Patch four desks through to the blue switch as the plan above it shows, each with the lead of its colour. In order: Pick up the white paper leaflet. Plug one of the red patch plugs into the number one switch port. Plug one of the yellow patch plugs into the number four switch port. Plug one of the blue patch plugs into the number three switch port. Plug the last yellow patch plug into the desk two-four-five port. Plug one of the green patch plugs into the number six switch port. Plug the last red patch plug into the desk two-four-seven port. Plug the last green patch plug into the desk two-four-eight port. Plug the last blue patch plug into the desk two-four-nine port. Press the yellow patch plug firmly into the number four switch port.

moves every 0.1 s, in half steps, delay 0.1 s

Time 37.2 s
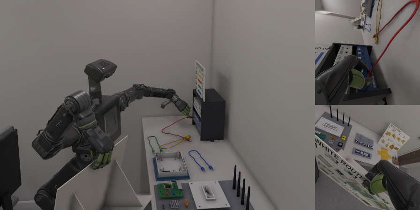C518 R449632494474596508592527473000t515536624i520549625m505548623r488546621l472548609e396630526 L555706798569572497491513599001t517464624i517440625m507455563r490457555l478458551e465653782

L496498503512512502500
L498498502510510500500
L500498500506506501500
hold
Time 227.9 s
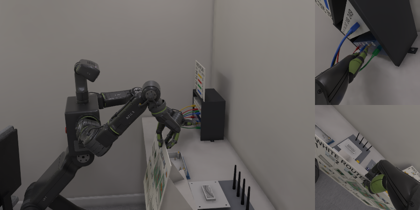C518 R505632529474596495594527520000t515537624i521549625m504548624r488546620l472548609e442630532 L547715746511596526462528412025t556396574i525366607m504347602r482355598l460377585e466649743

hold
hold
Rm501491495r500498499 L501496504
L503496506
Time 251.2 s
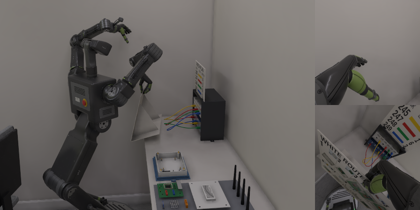C518 R475654779474596496595527514000t515537624i520550625m503548623r489545620l472548609e493576710 L451564818555575537493549413096t515512623i521394624m504393626r487393622l472396602e363573815

R504506497i499482492m501493497r500499499
hold
hold
hold
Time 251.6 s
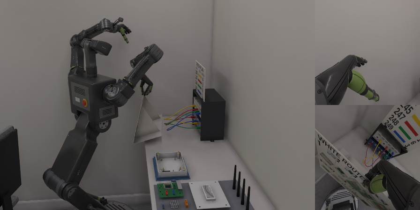C518 R476656779474596496595527514000t516537624i521550626m504548624r489546620l472548609e494577710 L451564818555575537493549413096t515512623i521394624m504393626r487393622l472396602e363573815

L499498496
hold
R501498496
R501498494
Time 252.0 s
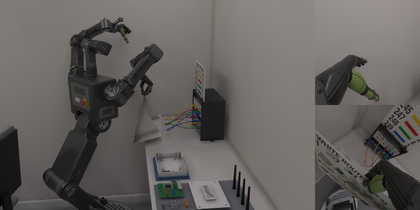C518 R476656779474596496595526514000t516537624i521550625m504548624r489546620l472548609e494577710 L451564818555575537493549413096t515512623i521394624m504393626r487393622l472396602e363573815

R501498494
hold
Rt500527487i498481491m501493495
hold
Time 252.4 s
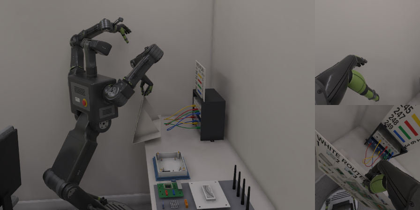C518 R476657779474596496595527514000t516537624i521550625m505548624r489546620l472548609e494577710 L451564818555575537493549413096t515512623i521394624m504393626r487393622l472396602e363573815

R502496498
R506500499501498504500i499482492m499491495
R514504502499498506500
R525508504498496510500
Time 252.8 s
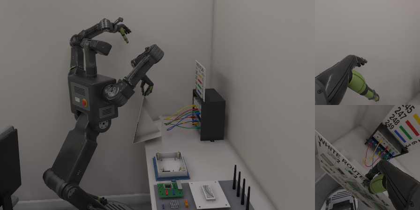C518 R477657779472596496595529515000t516536624i520549625m505547623r489546620l472548609e496578710 L450564818555575537493549413096t515512623i521394624m504393626r487393622l472396602e363573815

R533510507498494512500
R539510506500494512500
R543508506499496508500
R547502503499498504500e515516494
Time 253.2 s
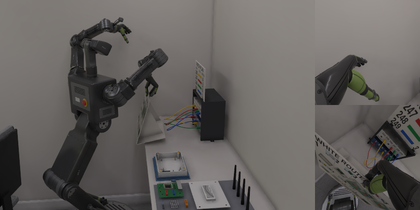C518 R484660781464593493591536518000t515536624i520549625m505547623r489546620l472548609e501583708 L451564818555575537493549413096t515512623i521394624m504393626r487393622l472396602e363573815

R549498503e513512492
R551498502e513512492
R553498502e513514494
R553498502e511514494
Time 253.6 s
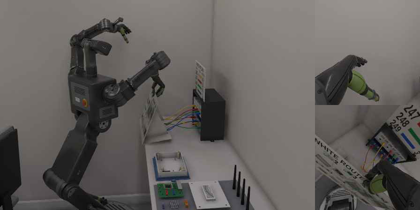C518 R497660782463593492591537518000t515536624i520549625m505547624r489546620l472548609e505587706 L451564817555574537493549413096t515512623i521394624m504393626r487393622l472396602e363573815

R553498502e512514496
R551496502t501529487i499484492m500493495r500498499e512516498
R551496502500500500500e510516499
R553498500e508516501
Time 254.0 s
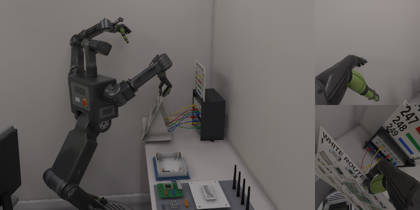C518 R508660783463593492591538518000t516537624i520551626m506548623r489545619l472548609e507591706 L451564818555575537493549413096t515512623i521394624m504393626r487393622l472396602e363573815

R551498501t503527488i499482492m498493496r500501501e509514503
R549498503e509516505
R545500503500498502500e507518507
R541502504501498504500t501526488i499479491m501497499e505518509
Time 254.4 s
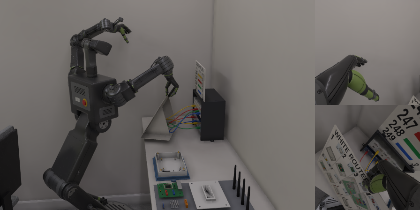C518 R519661784462592492590539518000t519538624i520552626m503546623r489545620l472548609e509594706 L451564817555575537493549413096t515512623i521394624m504393626r487393622l472396602e363573815

R537506503499500504500
R533508503499500506500t498526488m501499500
R529510504499500508500
R527510502499500508500t497526488m501498498
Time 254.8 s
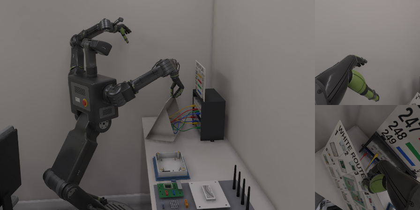C518 R527663785457590491588544518000t520538624i520552626m504546623r489546620l472548609e511599709 L451564818555575537493549413096t515512623i521394624m504393626r487393622l472396602e363573815

R523508503499498508500
R516508500499498506500
R510510499
Rt496527487m500498499
